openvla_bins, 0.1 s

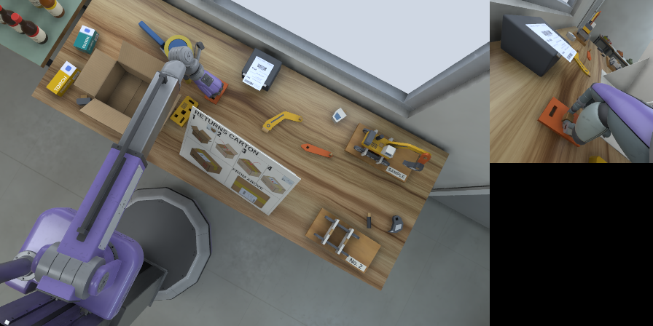R -117 -290 1428, -1 11 99, 84 54 -5, 0, tips 15 38 121, 16 64 122, 7 32 76, -8 28 69, -16 30 59. Base. Camera 1416, 1 -10 -99

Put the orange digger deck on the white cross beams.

127 127 123 128 128 128 0 128 128 128 128 128 128 128 128 128 128 128 128 128 128 128 128 128 128
